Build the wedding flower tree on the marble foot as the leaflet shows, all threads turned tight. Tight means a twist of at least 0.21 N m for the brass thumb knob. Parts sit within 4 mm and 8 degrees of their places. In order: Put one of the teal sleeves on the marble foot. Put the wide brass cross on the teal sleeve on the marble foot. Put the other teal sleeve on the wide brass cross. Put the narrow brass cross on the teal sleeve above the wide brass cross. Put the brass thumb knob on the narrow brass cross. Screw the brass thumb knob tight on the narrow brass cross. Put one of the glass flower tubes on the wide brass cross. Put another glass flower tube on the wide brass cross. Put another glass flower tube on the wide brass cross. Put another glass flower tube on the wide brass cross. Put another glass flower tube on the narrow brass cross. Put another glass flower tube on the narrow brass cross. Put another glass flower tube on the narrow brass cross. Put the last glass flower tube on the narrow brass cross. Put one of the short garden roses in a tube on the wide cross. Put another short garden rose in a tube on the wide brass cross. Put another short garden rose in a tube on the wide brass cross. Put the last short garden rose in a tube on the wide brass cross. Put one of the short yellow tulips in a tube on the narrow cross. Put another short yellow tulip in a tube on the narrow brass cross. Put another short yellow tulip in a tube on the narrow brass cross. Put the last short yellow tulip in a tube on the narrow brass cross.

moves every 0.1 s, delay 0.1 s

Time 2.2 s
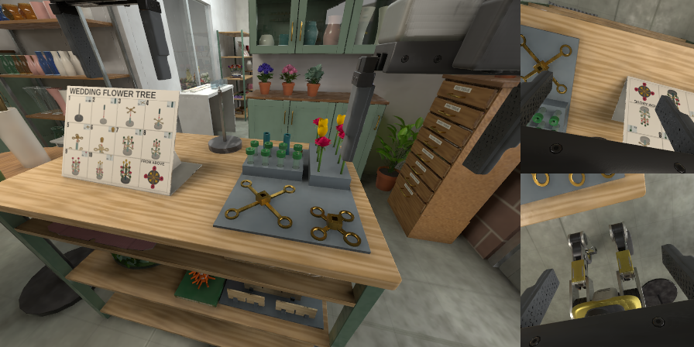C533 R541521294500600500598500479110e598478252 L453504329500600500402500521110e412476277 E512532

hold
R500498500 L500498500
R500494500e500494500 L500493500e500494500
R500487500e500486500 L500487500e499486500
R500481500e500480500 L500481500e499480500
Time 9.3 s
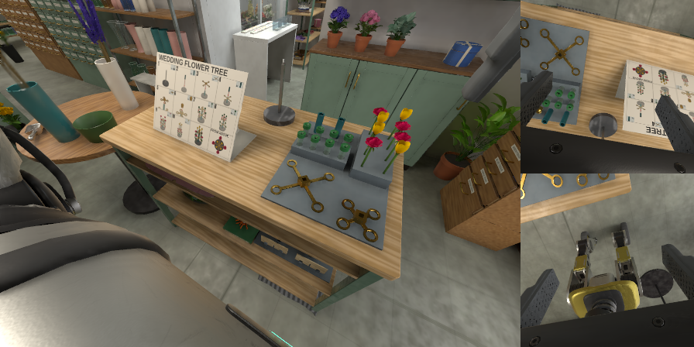C548 R559515283500600500587500450110e600473226 L486498343500600500413500550110e430470305 E530548

B500500466
B500500460
B500500454
R501500499 B500500449
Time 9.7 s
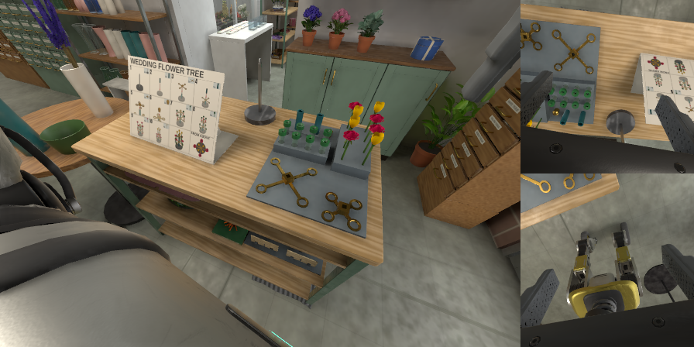C548 R559515283500600500587500450110e600473225 L486498343500600500413500550110e431470305 E530548

B500500445
L501500500 B500500440
B500500436
B500500432
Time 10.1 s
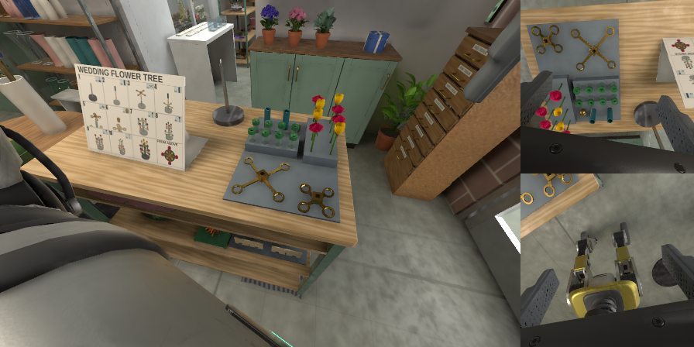C548 R559515283500600500587500450110e600473225 L487498343500600500413500550110e431470305 E530548

B500500428
B500500425
B500500422
B500500420
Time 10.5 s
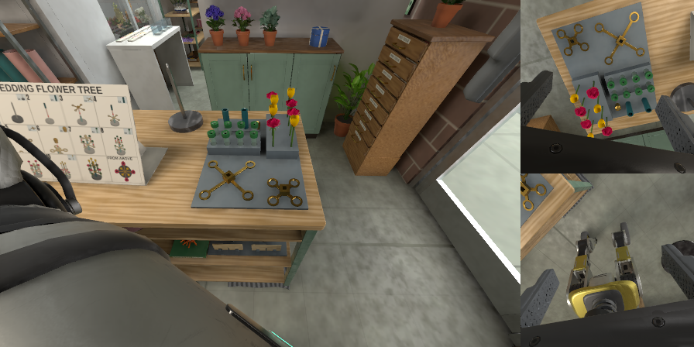C548 R559515283500600500587500450110e600473225 L487498343500600500413500550110e431470305 E530548

B500500417
B500500415
B500500414
B500500414
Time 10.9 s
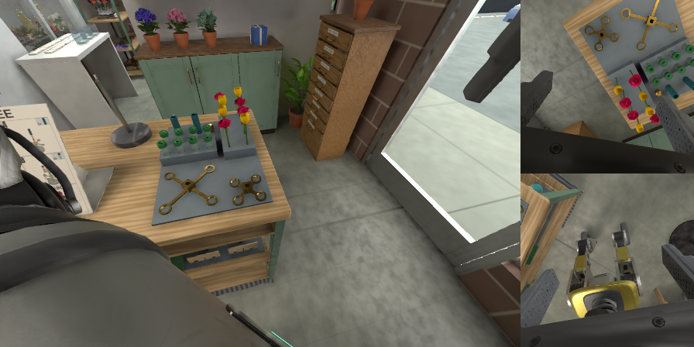C548 R559515283500600500587500450110e600473225 L487498343500600500413500550110e431470305 E530548

B500500413
B500500413
B500500413
B500500414
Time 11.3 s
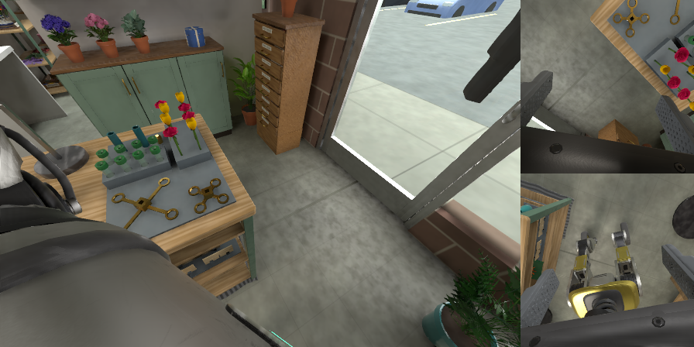C548 R559515283500600500587500450110e600473225 L487498343500600500413500550110e431470305 E530548

B500500415
B500500416
B500500418
B500500421
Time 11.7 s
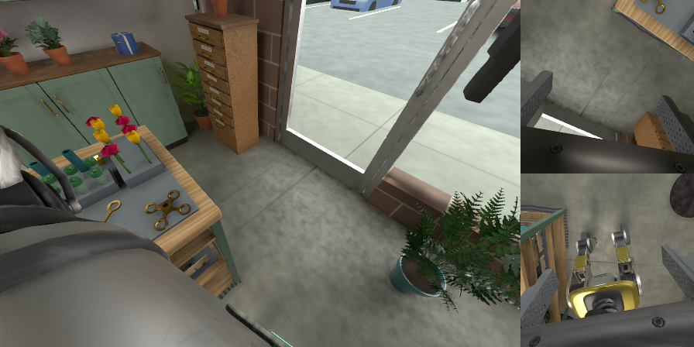C548 R559515283500600500587500450110e600473225 L487498343500600500413500550110e431470305 E530548

B500500424
B500500427
B500500430
B500500434
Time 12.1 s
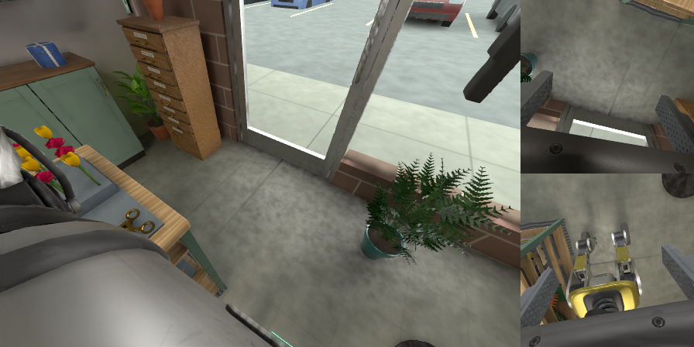C548 R559515283500600500587500450110e600473225 L487498343500600500413500550110e431470305 E530548

B500500438
B500500443
B500500447
B500500452
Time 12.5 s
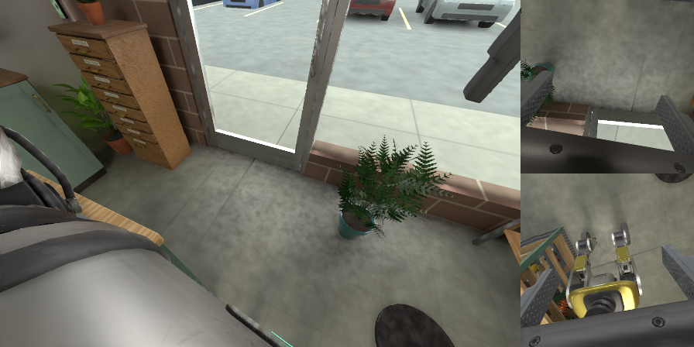C548 R559515283500600500587500450110e600473225 L487498343500600500413500550110e431470305 E530548

B500500458
L499500500 B500500463
B500500468
B500500474
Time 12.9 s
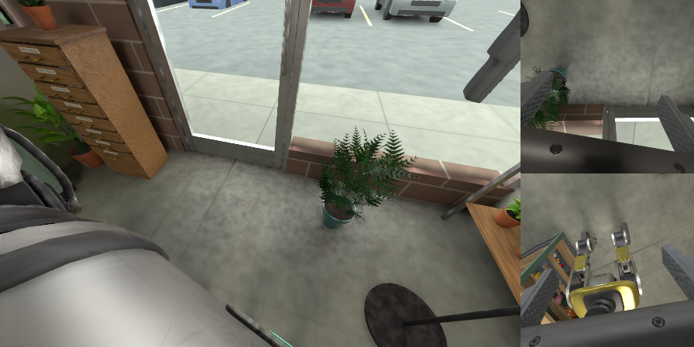C548 R559515283500600500587500450110e600473226 L486498343500600500413500550110e430470305 E530548

B500500480
R499500501 B500500486
L499500500 B500500492
hold
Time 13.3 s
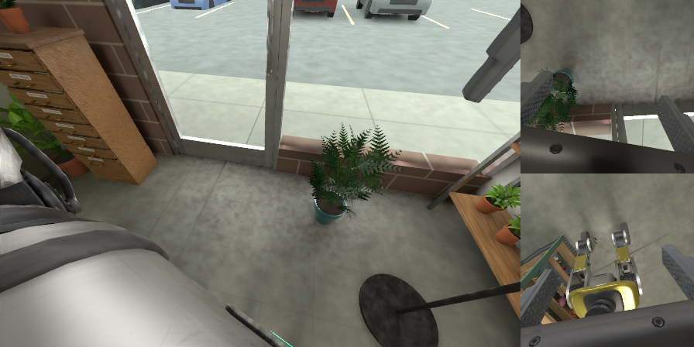C548 R559515283500600500587500450110e600473225 L486498343500600500413500550110e431470305 E530548

hold
hold
B502500502
B507500507
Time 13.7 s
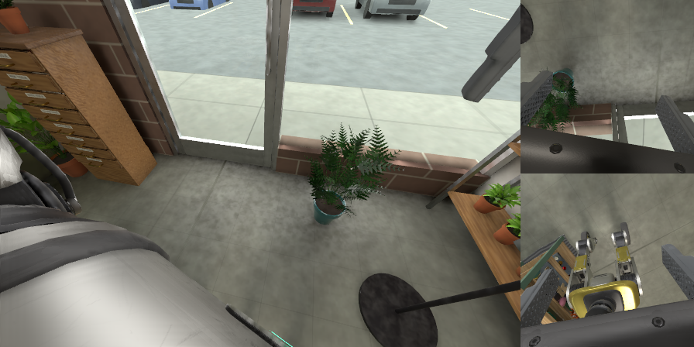C548 R559515283500600500587500450110e600473225 L486498343500600500413500550110e431470306 E530548

B513500514
B519500522
B525501529
R500500501 B530501535
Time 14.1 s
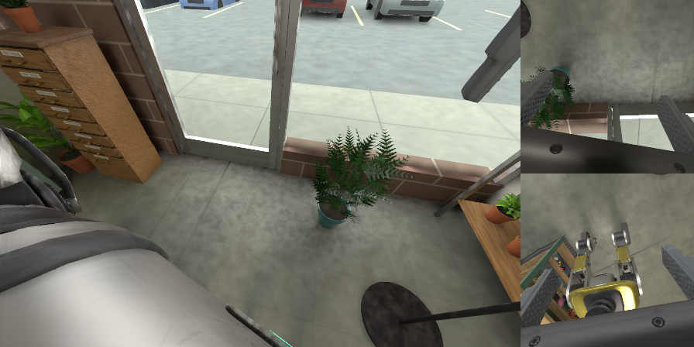C548 R559515283500600500587500450110e600473225 L486498343500600500413500550110e431470306 E530548

L499501501 B535501541
B541502547
B546502553
B550503558
